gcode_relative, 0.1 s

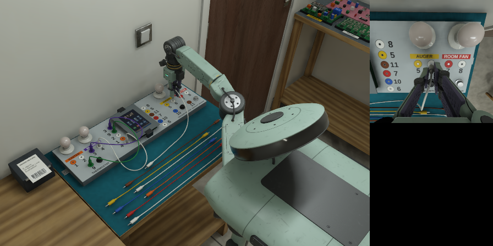R 806 -297 941, -2 0 -100, 0 -100 0, 11. Base. Camera -166 676 2112, 48 -52 -70, -70 -71 5

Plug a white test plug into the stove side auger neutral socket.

G91 G1 X0.0 Y0.1 Z-2.1 A0.0 B0.0 C0.0 S5.8
